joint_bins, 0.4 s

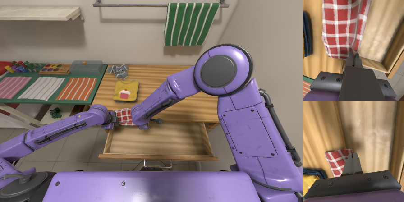R joints 128 -16 43 107 -60 -44 24, 388 36 849, 23 -7 -97, -97 -1 -23, 3. L joints 37 72 121 135 -98 -89 -3, 387 218 848, 22 -10 -97, -98 0 -22, 6. Torso joints 755. Base. Head 0 54. Camera 122 0 1461, 58 0 -81, 0 -100 0

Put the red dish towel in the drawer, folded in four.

123 129 128 130 116 127 140 0 125 129 126 129 123 131 128 9 128 128 128 128 128 128
